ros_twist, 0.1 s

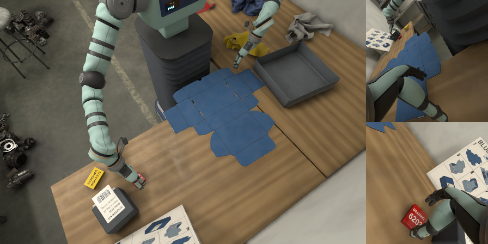R 517 -509 883, 0 0 -100, 98 22 0, 64, tips 13 1 105, 18 78 105, 3 78 105. L 274 225 888, -9 9 -99, -27 96 11, 81, tips 13 10 103, 18 -89 104, 4 -90 105. Base. Camera 790 -398 1710, -41 19 -89, 53 84 -6

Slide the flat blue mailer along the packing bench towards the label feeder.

right_twist: {linear: {x: -0.049, y: 0.103, z: 0.013}, angular: {x: 0.00, y: 0.00, z: 0.00}}
right_gripper: {position: 0.066}
right_thumb: {thumb_x: 0.000, thumb_y: 0.000, thumb_z: 0.000}
right_index: {index_x: 0.000, index_y: 0.000, index_z: 0.000}
right_middle: {middle_x: 0.000, middle_y: 0.000, middle_z: 0.000}
left_twist: {linear: {x: 0.000, y: 0.000, z: 0.000}, angular: {x: 0.00, y: 0.00, z: 0.00}}
left_gripper: {position: 0.081}
left_thumb: {thumb_x: 0.000, thumb_y: 0.000, thumb_z: 0.000}
left_index: {index_x: 0.000, index_y: 0.000, index_z: 0.000}
left_middle: {middle_x: 0.000, middle_y: 0.000, middle_z: 0.000}
cmd_vel: {linear: {x: 0.000, y: 0.000}, angular: {z: 0.00}}
